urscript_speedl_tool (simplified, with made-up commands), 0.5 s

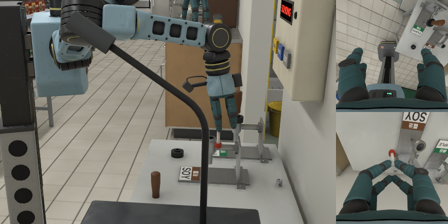R 146 364 1002, 18 98 -1, 0 1 100, 2, tips 19 -7 131, 19 11 132, -19 5 130, -19 -5 130. L 90 161 1423, 0 100 0, 26 0 -96, 112, tips 19 66 131, 19 -66 131, -19 -66 131, -19 66 131. Base. Camera 548, 0 32 95, 100 0 0

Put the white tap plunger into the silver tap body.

right: speedl(in_tool([0.010, 0.103, -0.018, 0.00, 0.00, -0.01]), a=5)
right: rq_move(255)
right: set_thumb([0.000, 0.000, 0.000])
right: set_index([0.000, 0.000, 0.000])
right: set_middle([0.000, 0.000, 0.000])
right: set_ring([0.000, 0.000, 0.000])
left: speedl(in_tool([0.000, 0.000, 0.000, 0.00, 0.00, 0.00]), a=5)
left: rq_move(0)
left: set_thumb([0.000, 0.000, 0.000])
left: set_index([0.000, 0.000, 0.000])
left: set_middle([0.000, 0.000, 0.000])
left: set_ring([0.000, 0.000, 0.000])
set_base([0.000, 0.000, 0.000])
